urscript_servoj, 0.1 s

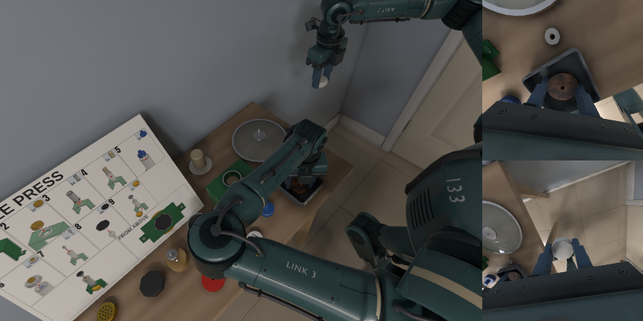R joints 110 39 -103 86 -74 91 -128, 510 -208 917, -1 0 -100, -10 -99 0, 37. L joints 93 28 -99 114 89 -82 42, 374 58 796, 1 -1 -100, -70 -72 0, 51. Torso joints 257. Base. Camera 200 394 1446, 44 -36 -82, -71 -70 -8
servoj([1.9255, 0.6821, -1.8034, 1.5095, -1.2929, 1.5887, -2.2417]) # right
rq_move(170) # right
servoj([1.6260, 0.4803, -1.7232, 1.9906, 1.5576, -1.4277, 0.7338]) # left
rq_move(138) # left
set_torso([0.257])
set_base([0.000, 0.000, 0.0000])

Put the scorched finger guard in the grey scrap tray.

servoj([1.9256, 0.6810, -1.8032, 1.5064, -1.2922, 1.5898, -2.2434]) # right
rq_move(254) # right
servoj([1.6200, 0.4793, -1.7291, 1.9889, 1.5497, -1.4219, 0.7340]) # left
rq_move(105) # left
